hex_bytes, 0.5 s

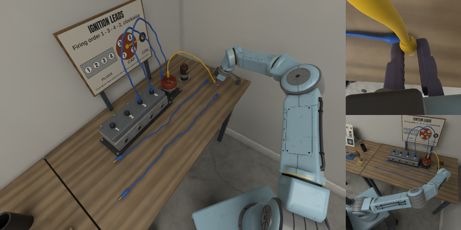R 211 620 697, -25 96 14, 38 -4 92, 15. Base. Camera 711, -5 79 61, 100 6 0

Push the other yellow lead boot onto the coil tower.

B8789B6B460E99BBA1FFF800800800
